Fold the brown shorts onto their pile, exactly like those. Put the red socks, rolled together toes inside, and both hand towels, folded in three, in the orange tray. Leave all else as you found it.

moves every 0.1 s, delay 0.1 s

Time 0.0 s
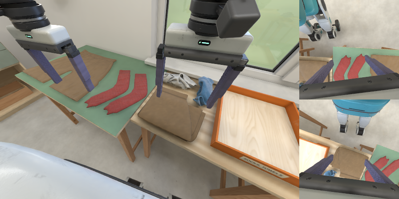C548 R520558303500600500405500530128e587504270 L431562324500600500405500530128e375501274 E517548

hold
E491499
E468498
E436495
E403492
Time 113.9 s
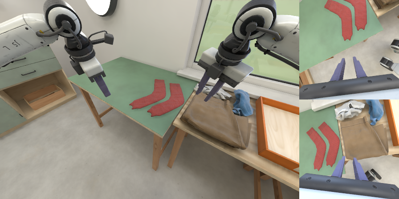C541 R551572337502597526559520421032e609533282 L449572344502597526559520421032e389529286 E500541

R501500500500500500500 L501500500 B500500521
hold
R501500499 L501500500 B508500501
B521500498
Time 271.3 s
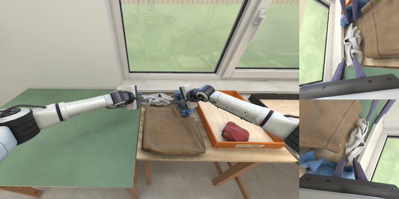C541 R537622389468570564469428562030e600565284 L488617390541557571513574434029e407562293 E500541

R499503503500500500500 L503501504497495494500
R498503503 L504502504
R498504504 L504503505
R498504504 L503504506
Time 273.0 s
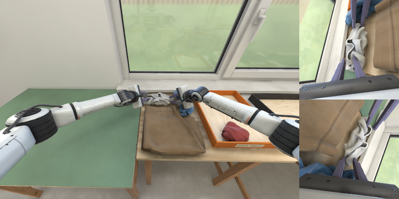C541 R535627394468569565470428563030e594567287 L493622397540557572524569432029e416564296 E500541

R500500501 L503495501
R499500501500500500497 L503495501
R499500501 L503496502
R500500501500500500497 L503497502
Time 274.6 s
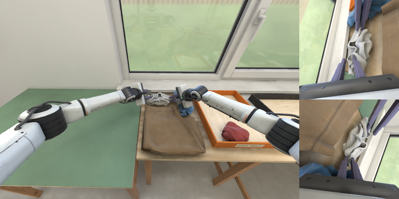C541 R534627396468570565470428563013e592567288 L497621402540557572524569432029e423563298 E500541

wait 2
R500500500500500500493
R500500500500500500493
R500500500500500500493
hold
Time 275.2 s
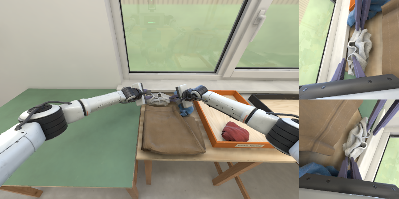C541 R534627396468569565470428563006e592567288 L497621402540557572524569432029e423563298 E500541

hold
hold
R500500500500500500490
hold
hold
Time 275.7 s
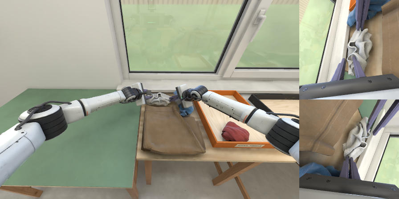C541 R534627396468569565470428563004e592567288 L497621402540557572524569432029e423563298 E500541

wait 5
L499498498
R500499499 L498497496
L497496495
R500498499 L497495493
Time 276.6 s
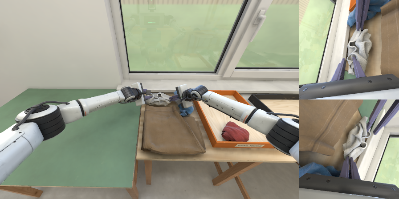C541 R534626396468569565470428563004e592567288 L496620401540557572524569432029e422563297 E500541

R500496499 L496493491500500499500
R500494499 L494492490
R500493499 L494492490500501500500
R500492499 L494492491501502501505
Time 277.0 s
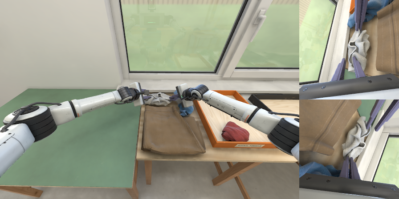C541 R534625395468569565470428563004e593566288 L494617397540557572524569432029e416563296 E500541

R500490499 L494492491503503502500
R499488500 L493492490504504503508
R498486500500499500500 L492492490504505504500
R498484499 L491491491504505504503
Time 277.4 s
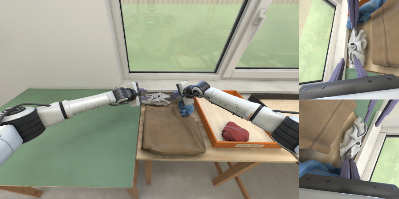C541 R534619395468569564469428562004e595564288 L491613392542555572517574434037e407561294 E500541

R498481499 L492491491504505503500e485491496
R497479500 L492492491503505503503
R497478500 L491492491504505504500
R497477500 L492492492504505504503
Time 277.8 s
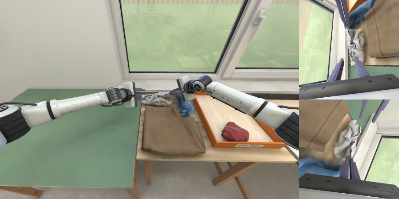C541 R533610395468569564469428562004e596560289 L487609388544553572508578438043e400558291 E500541

R497476500 L493492492504505503500
R497475500 L493492492504504503503
R496475499 L494493493504505504500
R496475500 L495493494504505503500
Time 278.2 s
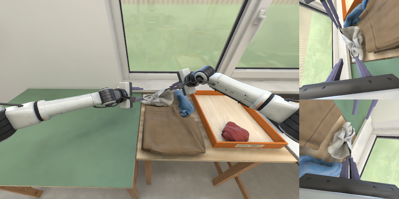C541 R531599395468569564469428562004e596556290 L484605384547551572499582443049e395555289 E500541

R496477500501501500500 L496493494503504503500
R495476499501502500500 L498494494503504503503
R496476499501503500500 L498493495503504502500
R496475500501503500500 L498494495503504502500
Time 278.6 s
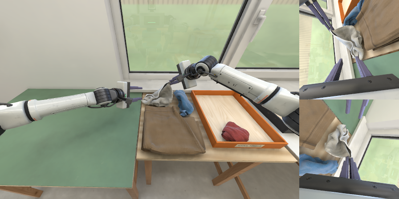C541 R529588394470569566471427562004e596551291 L482602382549549572492585447052e392553287 E500541

R495475500501503500500 L498494495503504502500
R495474500501503501500 L498494495503504502500
R494473500501503501500 L498494496503503502500
R494473499501503500500 L498494496503503502503
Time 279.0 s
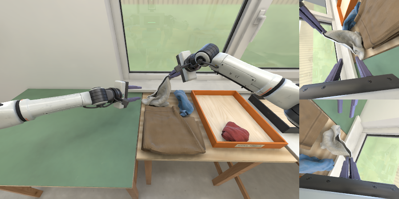C541 R528578394472568568474426562004e595548292 L481600380552547571487587452052e390552286 E500541

R493472499501503500500 L498494495503504502500
R493472499501503501500 L498495495503504502504
R494472500501504501500 L499495496503504502500
R493471500501504501500 L499495497503504502500
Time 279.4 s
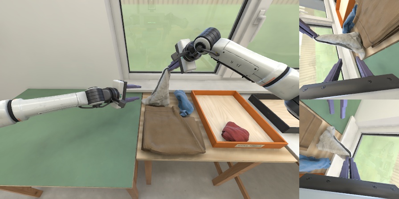C541 R525566394475567570477425562004e592542294 L481598378554546570482588457056e387550284 E500541

R492470499501503500500 L499495497503503502500
R492469499501503500500 L499496497503503501500
R493469500501503501500 L499496497504504501500
R493469500501503501500 L499496497503504502503
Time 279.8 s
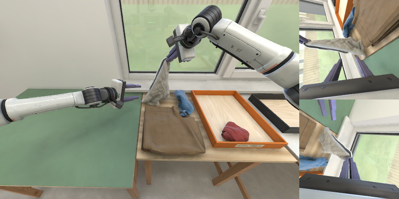C541 R521553394478566572480424563004e588535296 L480596377557544570478590462056e386548283 E500541

R493473499501503501500 L500496498502503502500
R493477499501503500500 L501497499502502502500
R496482500501502500500 L500498499502502501500
R496487500501501501500
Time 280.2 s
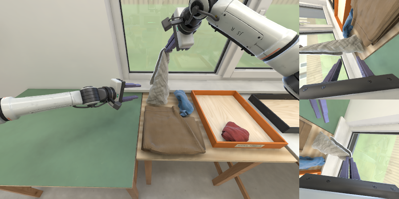C541 R518541393481565574483424562004e583529297 L480594376559543569473590467059e385546283 E500541

R499493500501501501500 L500499500501501500500
hold
hold
R500500500
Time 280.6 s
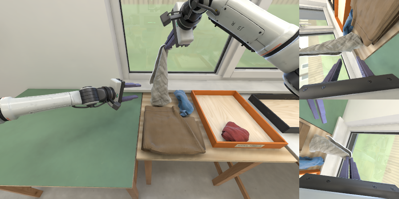C541 R518539393481564575484423562004e581527297 L480594376560542569473591468059e384546282 E500541

hold
hold
hold
hold
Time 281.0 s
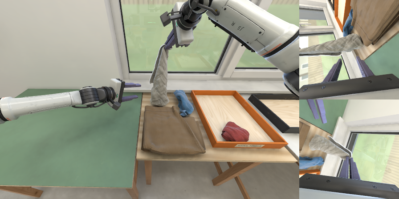C541 R518539393481564575484423562004e581527297 L480594376560542569473591468059e384546282 E500541

hold
hold
hold
hold
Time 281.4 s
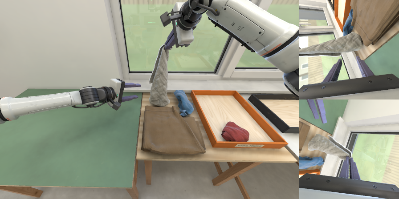C541 R518539393481564575484423562004e581527297 L480594376560542569473591468059e384546282 E500541

hold
hold
hold
hold
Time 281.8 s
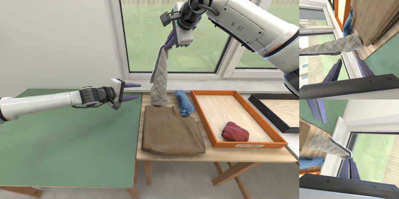C541 R518539393481564575484423562004e581527297 L480594376560542569473591468059e384546282 E500541

hold
hold
hold
hold
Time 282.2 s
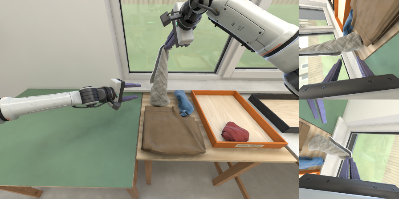C541 R518539393481564575484423562004e581527297 L480594376560542569473591468059e384546282 E500541

hold
hold
hold
hold
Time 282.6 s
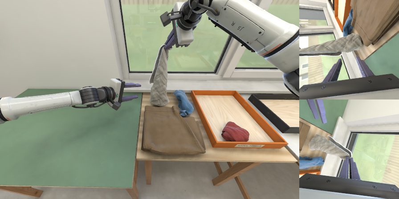C541 R518539393481564575484423562004e581527297 L480594376560542569473591468059e384546282 E500541

hold
hold
hold
hold
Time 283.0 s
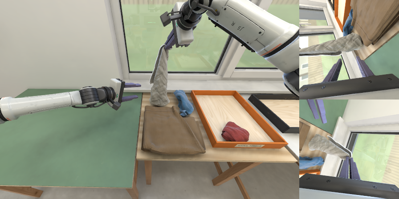C541 R518539393481564575484423562004e581527297 L480594376560542569473591468059e384546282 E500541

hold
hold
hold
hold
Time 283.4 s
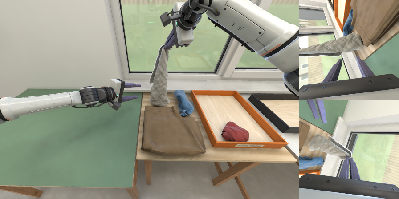C541 R518539393481564575484423562004e581527297 L480594376560542569473591468059e384546282 E500541

hold
hold
hold
hold
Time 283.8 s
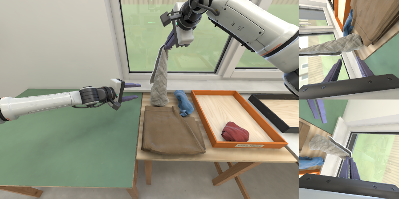C541 R518539393481564575484423562004e581527297 L480594376560542569473591468059e384546282 E500541

hold
hold
hold
hold
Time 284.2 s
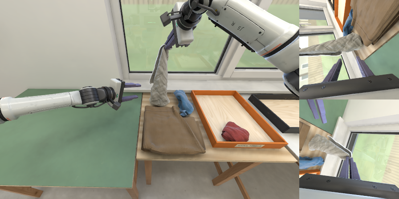C541 R518539393481564575484423562004e581527297 L480594376560542569473591468059e384546282 E500541

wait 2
L500500499499499499500
L500499500498499498500
L500497500497498497500
L500496500497497496500
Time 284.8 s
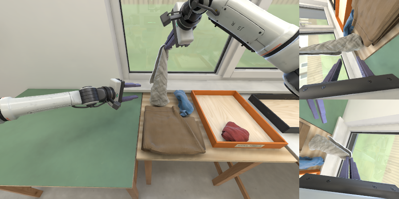C541 R518539393481564575484423562004e581527297 L480593376560542569475591466059e384546282 E500541

L500496500496496494500
L500496501495496493497
L500496501495496493500
L500496501496496493500
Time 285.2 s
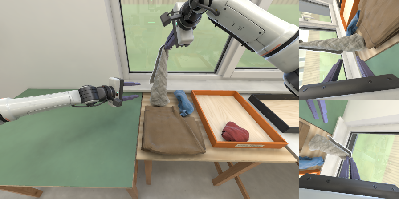C541 R518539393481564575484423562004e581527297 L480591376559541569487590458059e384548282 E500541

L501496500495496493500
L501496501495496493500
L501496501495495493500
L501497501495495493500e501505500
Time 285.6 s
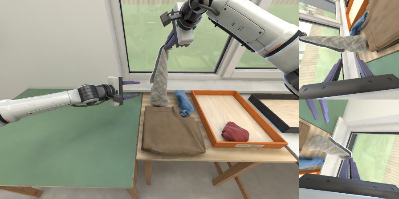C541 R518539393481564575484423562004e581527297 L480590376559540570500587451056e384551281 E500541

L502497501495496493500
L502497501496496493497
L501497501496496493500
L502498501495496493500
